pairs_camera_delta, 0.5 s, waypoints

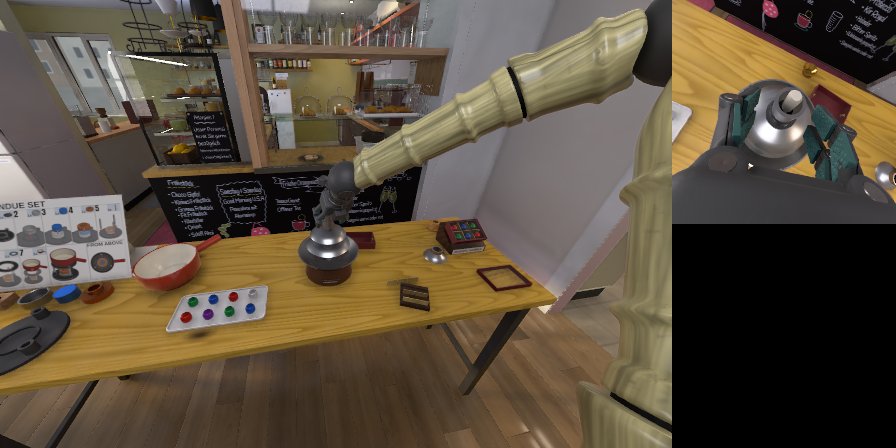R -23 -22 741, -20 36 91, 94 -18 28, 68. Base. Camera 1444, 0 -85 -53

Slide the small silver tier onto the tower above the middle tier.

position x=+57 y=+8 z=-37 rotation rx=-0.6 ry=+6.4 rz=+3.7 | base forward=+1 left=+0 turn_left=+0.0
